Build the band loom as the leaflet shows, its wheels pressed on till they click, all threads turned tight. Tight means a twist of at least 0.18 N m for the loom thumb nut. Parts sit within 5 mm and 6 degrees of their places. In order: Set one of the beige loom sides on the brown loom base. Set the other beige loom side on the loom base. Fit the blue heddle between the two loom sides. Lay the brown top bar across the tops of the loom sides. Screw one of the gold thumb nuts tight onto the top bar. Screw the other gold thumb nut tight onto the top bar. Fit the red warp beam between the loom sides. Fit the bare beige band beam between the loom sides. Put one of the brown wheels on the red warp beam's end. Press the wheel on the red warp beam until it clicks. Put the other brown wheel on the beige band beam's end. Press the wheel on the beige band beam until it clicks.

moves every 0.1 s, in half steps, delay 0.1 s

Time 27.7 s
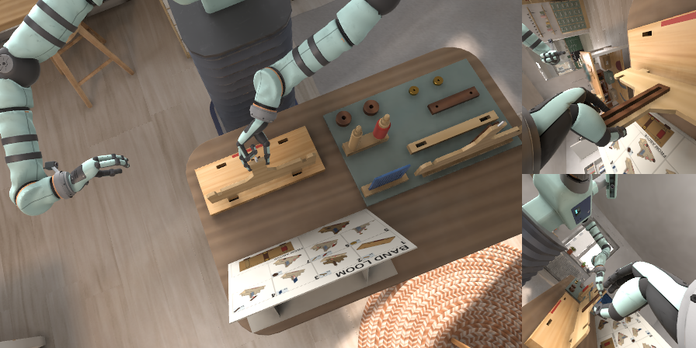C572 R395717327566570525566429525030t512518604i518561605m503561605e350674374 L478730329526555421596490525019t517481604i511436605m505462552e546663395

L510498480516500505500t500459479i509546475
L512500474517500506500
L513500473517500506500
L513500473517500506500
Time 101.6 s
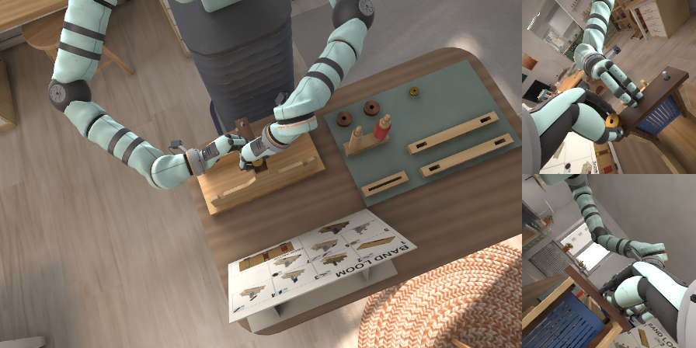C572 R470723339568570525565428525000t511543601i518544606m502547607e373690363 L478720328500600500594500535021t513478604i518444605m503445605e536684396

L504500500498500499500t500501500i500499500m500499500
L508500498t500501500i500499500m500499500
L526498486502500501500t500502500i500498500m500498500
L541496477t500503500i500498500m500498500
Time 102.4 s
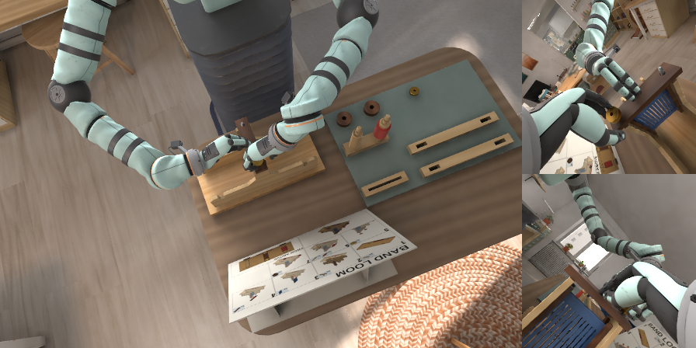C572 R470723339568569525565428525000t511543601i518544606m503547607e373690363 L481719329500600499594500535039t513484604i518431605m502434606e539684397

L467500514i500507499m502505499
L447500483i500502500m502508499
L469498466m501503500
L505498463i500499501m500501500
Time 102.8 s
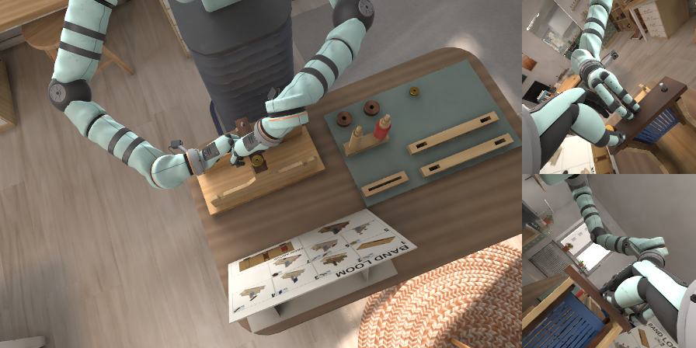C572 R470723339567570525565428525000t511543601i518544606m502547607e373690363 L473720330500600500594500535036t513485604i518438605m503437605e536685397

L518498457m500499500
L520498458t493497500
L539498484t490492500
L556498512t493490499
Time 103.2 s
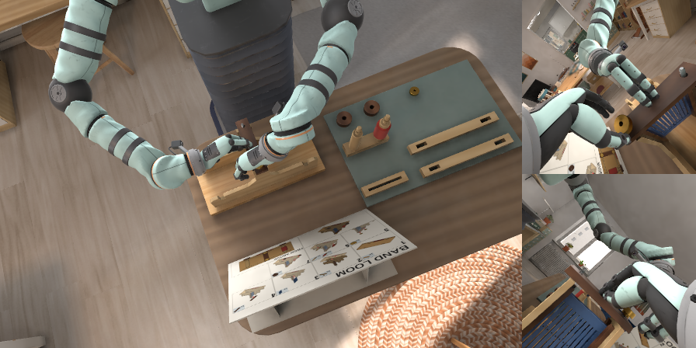C572 R470723339567570525565428525000t511543601i518544606m502547607e373690363 L477720322500600500594500535040t514489605i518437606m504436605e529680394

L536498533t498497500
L501498543t501500500
Rm501490497 L488500549
L486500544t502501500i501508499
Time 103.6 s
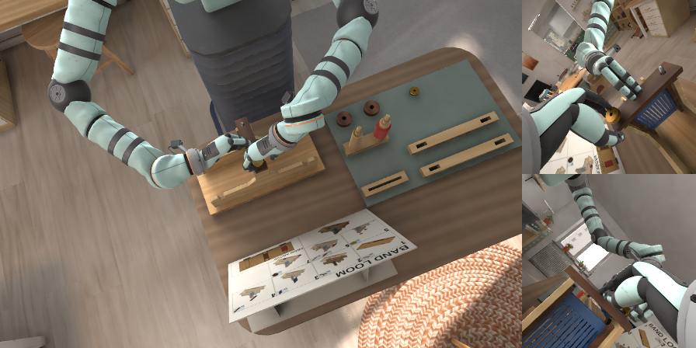C572 R470723340567569525565428525000t511544601i519544606m503547607e373690363 L481719329500600499594500535040t511484605i517430606m503433606e539684397

L465500513i500507499m501507499
L448500481i500502500m501508499
L469500466i500499500m500503500
L506500461m499500500
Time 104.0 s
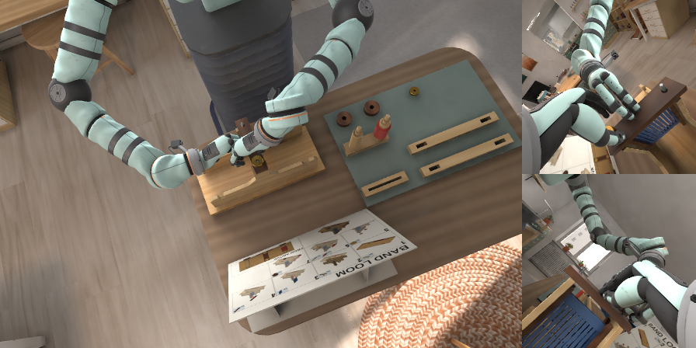C572 R470723339567570525565428525000t511543601i518544606m503547607e373690363 L473720330500600500594500535035t513485605i518438605m504437605e536685397

L518498457m500499500
L519500460t493498499
L540500483t490494499
L556498512t491490499
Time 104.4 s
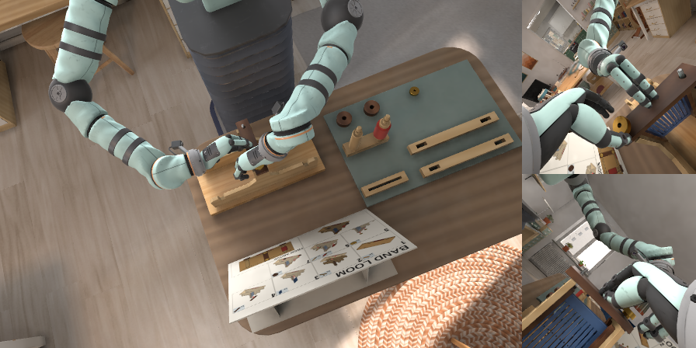C572 R471723339568570525565428525000t511543601i518544606m502547608e373690363 L477720322500600500594500535041t515490605i518436605m504437605e529681394

L536498533t498496500
L502498544t501499500
L489500547i501506500
L486500544i501509500
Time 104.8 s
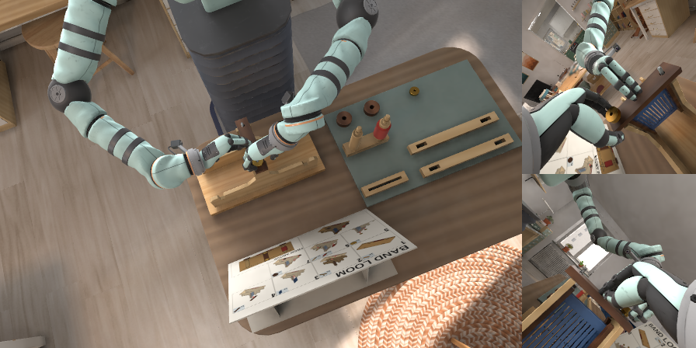C572 R470723340568569525565428525000t511544601i518544606m503548608e373690363 L481720329500600499593500535040t511484604i517430605m503432606e539685398

L467500514t501501500i500507500m501507499
L448500481i500501500m501508499
L468500465m500502500
L506498461i500498500
